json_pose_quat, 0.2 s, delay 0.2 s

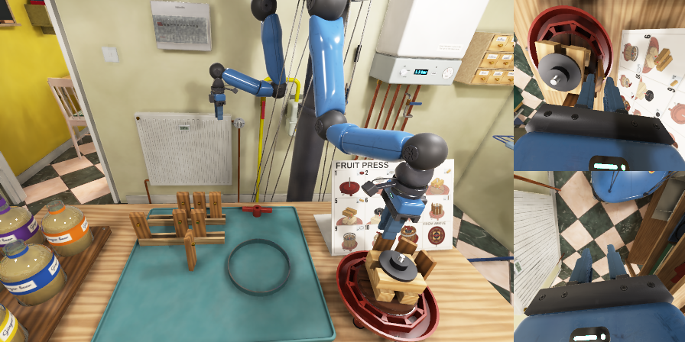R 284 -267 184, 0 0 -100, 0 100 0, 30. L 130 674 187, -1 -1 -100, -51 -86 1, 21. Base. Camera 625 925 617, -37 -76 -53, -91 41 5
{"right": {"position": [0.284, -0.267, 0.184], "rotation": [0.000, 0.000, -1.000, 0.000], "gripper": 0.030}, "left": {"position": [0.130, 0.674, 0.187], "rotation": [0.005, 0.964, -0.264, -0.002], "gripper": 0.021}, "base": [0.000, 0.000, 0.000]}

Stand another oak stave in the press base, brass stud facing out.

{"right": {"position": [0.285, -0.267, 0.184]}, "left": {"position": [0.205, 0.635, 0.199], "rotation": [0.004, 0.952, -0.305, -0.003], "gripper": 0.024}}
